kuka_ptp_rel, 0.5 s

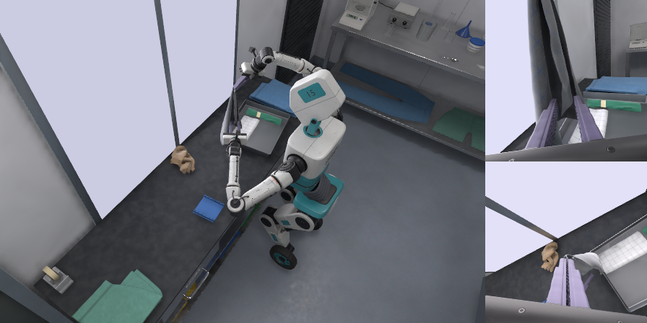R joints 149 -6 -113 44 136 -86 80, 513 64 495, 49 20 -85, -40 -81 -43, 2. L joints 52 68 -53 128 75 -20 5, 499 85 247, 59 -79 -17, -80 -59 0, 31. Torso joints 251. Base. Camera -290 1231 1639, 33 -53 -78, -81 -58 6

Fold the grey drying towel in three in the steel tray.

R: GRIP(1.1)
L: PTP_REL {A1 0.36, A2 0.11, A3 -0.28, A4 -0.64, A5 1.81, A6 0.23, A7 -1.79}
L: GRIP(8.7)
